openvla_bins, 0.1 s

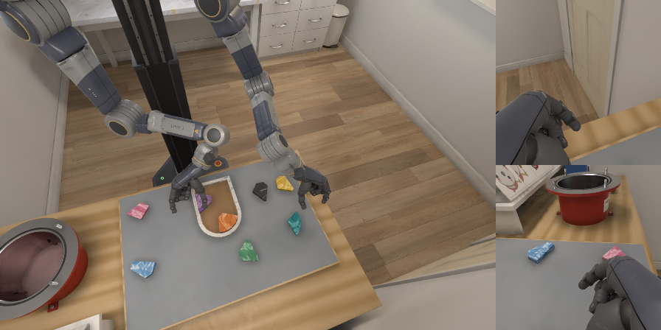R -180 129 726, 9 94 32, -98 13 -13, 53, tips 15 0 124, 15 92 126, 6 44 74, -10 40 66, -21 39 59. L 205 117 735, 12 88 45, -96 22 -18, 34, tips 15 -13 124, 15 -81 125, 6 -43 74, -10 -40 66, -22 -39 60. Base. Camera 763, 4 -53 -85

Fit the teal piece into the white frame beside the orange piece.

114 141 119 130 132 135 140 128 128 128 128 128 128 128 128 128 128 128 128 128 128 128 116 132 128 122 128 127 91 128 128 128 128 128 128 128 128 128 128 128 128 128 128 128 128 128 128
